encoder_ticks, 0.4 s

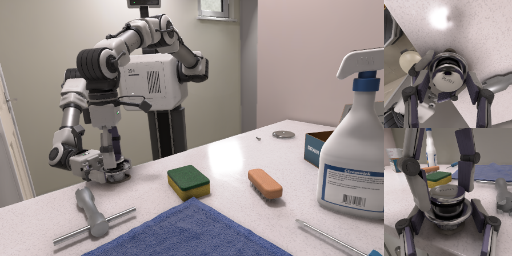R joints 94 -20 50 120 -66 37, 721 161 25, 31 95 0, 95 -31 0, 71. L joints 116 -8 49 4 -66 -65, 721 160 59, 0 0 -100, 95 32 0, 60. Torso joints 641. Camera 1187 478 262, -94 -23 -26, -22 97 -6
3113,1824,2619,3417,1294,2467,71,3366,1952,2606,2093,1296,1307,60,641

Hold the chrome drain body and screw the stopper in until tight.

3113,1824,2619,3418,1293,2467,61,3367,1951,2610,2093,1297,1896,60,641
